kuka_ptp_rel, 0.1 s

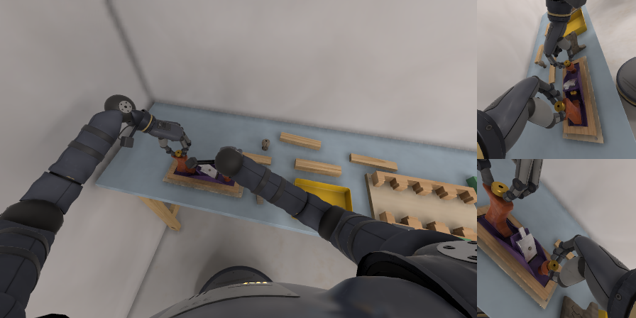R joints 26 12 -51 105 -4 -92 58, 499 -29 90, 0 1 -100, 99 -12 0, 21, tips 14 27 124, 24 63 125, 6 63 125, -10 40 58, -22 40 53. L joints 49 30 -45 77 82 -81 -59, 563 132 141, 0 0 -100, -2 100 0, 20, tips 15 -27 124, 24 -62 126, 5 -62 125, -10 -40 58, -22 -40 52. Torso joints 858. Base. Head -9 55. Camera 122 -11 679, 57 -9 -82, -16 -99 0

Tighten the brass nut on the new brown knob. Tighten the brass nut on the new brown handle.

R: PTP_REL {A1 1.56, A2 3.51, A3 -0.57, A4 0.11, A5 7.99, A6 6.40, A7 -9.23}
R: GRIP(28.1)
R: SET_thumb({thumb_x -0.2, thumb_y -1.7, thumb_z 0.1})
R: SET_index({index_x 0.1, index_y 1.7, index_z 0.0})
R: SET_middle({middle_x 0.0, middle_y 2.3, middle_z 0.0})
L: PTP_REL {A1 -2.86, A2 0.94, A3 1.25, A4 4.93, A5 -7.34, A6 3.30, A7 13.27}
L: GRIP(27.4)
L: SET_thumb({thumb_x -0.1, thumb_y 1.7, thumb_z 0.0})
L: SET_index({index_x 0.1, index_y -3.6, index_z 0.0})
L: SET_middle({middle_x 0.0, middle_y -2.8, middle_z 0.1})
